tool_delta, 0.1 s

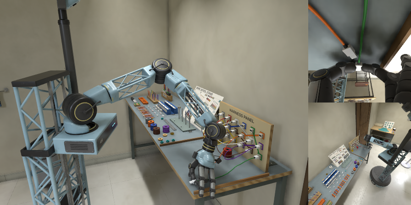R 173 710 955, -38 91 -18, 30 -6 -95, 11, tips 0 -21 156, 30 116 164, 0 14 159, -30 116 164. Base. Camera 719, -1 29 96, 100 4 0

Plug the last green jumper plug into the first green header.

R491501481500500500489t500521488i500492505m500466476r500492505 B500500500
